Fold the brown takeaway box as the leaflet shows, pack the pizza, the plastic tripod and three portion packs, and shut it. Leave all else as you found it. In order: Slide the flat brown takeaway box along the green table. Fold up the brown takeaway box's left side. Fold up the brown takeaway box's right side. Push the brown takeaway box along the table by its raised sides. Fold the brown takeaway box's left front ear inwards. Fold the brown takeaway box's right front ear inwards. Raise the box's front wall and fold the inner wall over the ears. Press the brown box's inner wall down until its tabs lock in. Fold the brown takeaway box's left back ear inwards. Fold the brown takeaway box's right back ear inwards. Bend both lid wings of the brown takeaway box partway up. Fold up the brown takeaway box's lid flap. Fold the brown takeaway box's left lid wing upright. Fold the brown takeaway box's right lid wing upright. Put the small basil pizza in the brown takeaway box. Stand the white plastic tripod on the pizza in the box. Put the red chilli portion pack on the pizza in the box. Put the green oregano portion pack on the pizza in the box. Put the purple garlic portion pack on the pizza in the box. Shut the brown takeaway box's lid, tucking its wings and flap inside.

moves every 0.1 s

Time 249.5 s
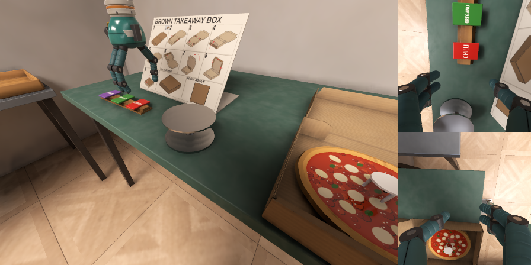C538 R613518226500600501448501414054t500464645i512535646m488535646e611443152 L454535353502600499555500584090t500554645i512447647m488447646e402441312 E531538

L473510518
L482521512501499501500
L491527506
L497519502
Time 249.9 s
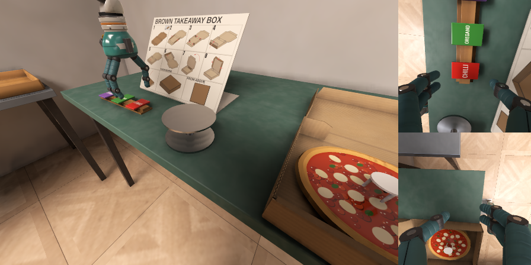C538 R613518226500600501448501414054t500464645i512535646m488535646e612443152 L444543360501600499554500584090t500554645i512447647m488447646e402445313 E531538

hold
hold
hold
L501510501
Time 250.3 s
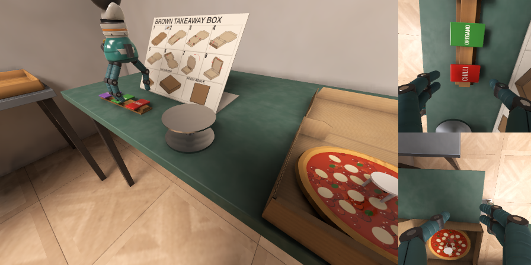C538 R613518226500600501448501414054t500464645i512535646m488535646e611443152 L444545360501600500554500584090t500554645i512447647m488447646e402446313 E531538

L502520502500500501500e511506507
L501521501e511506507
L501516501
L500512500
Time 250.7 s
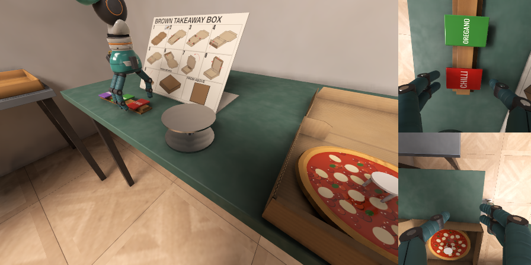C538 R613518226500600500448500414054t500464645i512535646m488535646e611443152 L444553360500600500554501584090t500554645i512447647m488447646e406448316 E531538

L500507500
L500504500
hold
hold
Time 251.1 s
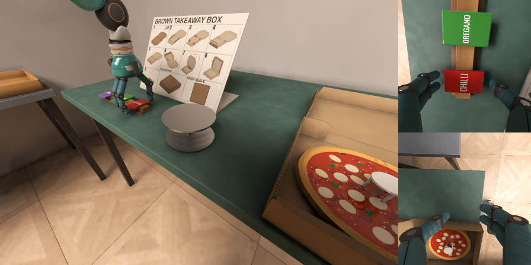C538 R613518226500600501448501414054t500464645i512535646m488535646e611443152 L444555360500600500554500584090t500554645i512447647m488447646e407449317 E531538

hold
Lt500493500i500505500m500505500
hold
Lt500494500i500505500m500505500
Lt500498500i500505500m500505500
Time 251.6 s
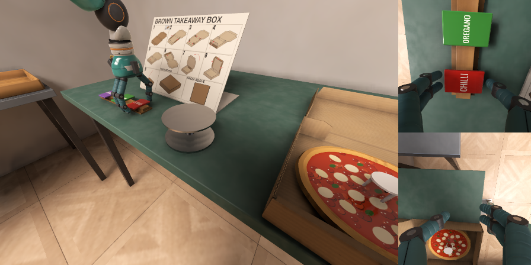C538 R613518226500600501448501414054t500464645i512535646m488535646e611443152 L444555360500600500554500584079t500548645i512452647m488452646e407449317 E531538

Li500505500m500505500
Li500505500m500505500
Lt500498500i500505500m500505500
Lt500497500i500505500m500505500
